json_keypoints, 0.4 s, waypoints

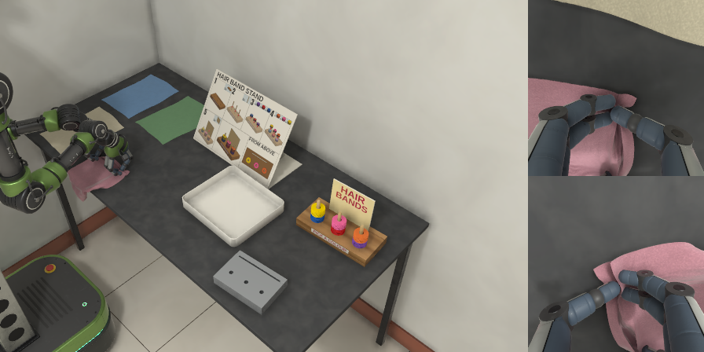R 466 -117 792, -3 1 -100, -100 9 3, 0, tips 0 -4 136, 12 12 141, -12 13 142. L 450 19 792, -3 0 -100, 100 6 -3, 0, tips 0 3 134, 12 -9 140, -12 -10 140. Base. Camera -278 -1570 2214, 53 50 -69, 69 -73 0
{"right": {"points": [469.6, -117.6, 911.8, 475.8, -117.7, 791.6, 455.9, -116.0, 792.2], "thumb": [0.0, -4.3, 135.8], "index": [11.5, 11.6, 141.1], "middle": [-11.5, 12.8, 141.6]}, "left": {"points": [453.7, 19.2, 912.2, 459.5, 19.3, 791.9, 439.6, 18.2, 792.6], "thumb": [0.0, 2.9, 133.9], "index": [11.5, -9.3, 139.7], "middle": [-11.5, -10.1, 140.3]}, "base": [0.0, 0.0, 0.000]}

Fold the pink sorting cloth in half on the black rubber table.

{"right": {"points": [475.2, -117.1, 911.2, 488.3, -118.7, 790.6, 452.5, -115.5, 792.0], "thumb": [0.0, -19.2, 143.6], "index": [11.5, 18.8, 145.6], "middle": [-11.5, 18.6, 145.6]}, "left": {"points": [459.2, 18.6, 911.7, 482.4, 19.7, 790.7, 426.7, 16.7, 792.8], "thumb": [0.0, 26.8, 145.7], "index": [11.5, -25.4, 146.5], "middle": [-11.5, -25.6, 147.0]}}
